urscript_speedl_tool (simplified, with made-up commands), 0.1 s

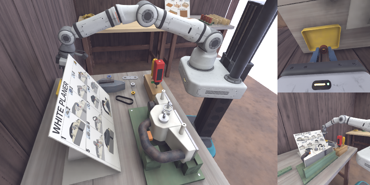R -376 458 682, -27 96 -6, 20 0 -98, 28. Base. Camera 537, 3 63 78, 100 -4 0

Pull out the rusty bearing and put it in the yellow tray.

speedl(in_tool([0.050, -0.011, 0.082, -0.03, 0.18, 0.01]), a=5)
rq_move(253)
set_base([0.000, 0.000, 0.00])
